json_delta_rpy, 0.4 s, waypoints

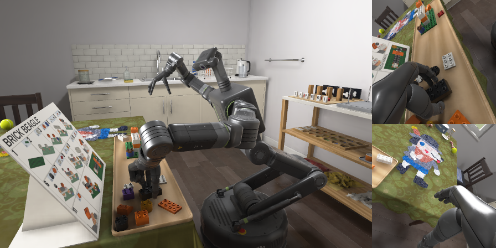R 474 -242 206, 0 0 -100, 100 0 0, 96, tips 15 -12 123, 21 106 124, 4 106 125, -13 107 122, -28 104 102. L 535 561 25, 0 0 -100, -38 92 0, 45, tips 15 -17 124, 24 -77 125, 7 -76 125, -10 -40 66, -22 -39 60. Base. Camera 507 1195 403, -13 -96 -27, -99 14 -2

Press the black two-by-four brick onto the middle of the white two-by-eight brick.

{"right": {"position": {"x": 0.0, "y": -0.1, "z": 0.3}}, "left": {"position": {"x": 0.0, "y": 0.1, "z": 0.6}, "grip": 0.38, "thumb": {"thumb_x": 0.0, "thumb_y": -5.0, "thumb_z": 0.0}, "index": {"index_x": 0.0, "index_y": 5.0, "index_z": 0.0}, "middle": {"middle_x": 0.0, "middle_y": 4.0, "middle_z": 0.0}, "ring": {"ring_x": -0.1, "ring_y": -0.2, "ring_z": -0.6}, "little": {"little_x": 0.2, "little_y": 0.0, "little_z": 0.1}}}
